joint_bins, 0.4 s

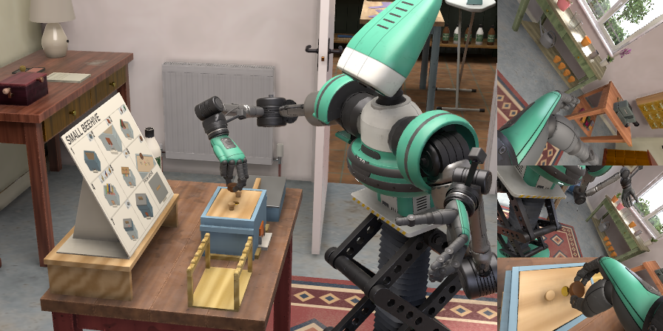R joints 51 67 -33 114 111 -89 -64, 400 -224 174, 5 0 -100, -24 97 -1, 24, tips 15 27 124, 24 66 126, 6 67 125, -10 43 56, -22 42 51. L joints 1 25 65 143 37 -88 108, 356 538 334, 98 -5 -17, 2 -92 39, 96, tips 15 12 123, 21 -106 124, 4 -106 125, -13 -107 122, -28 -104 102. Torso joints 222. Base. Camera 1140 1511 952, -39 -85 -36, -91 41 0

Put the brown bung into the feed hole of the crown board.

119 126 124 127 120 135 121 25 128 128 128 128 128 128 128 128 128 128 128 128 128 128 128 128 128 128 128 128 128 128 255 128 128 128 128 128 128 128 128 128 128 128 128 128 128 128 128 128 128 128
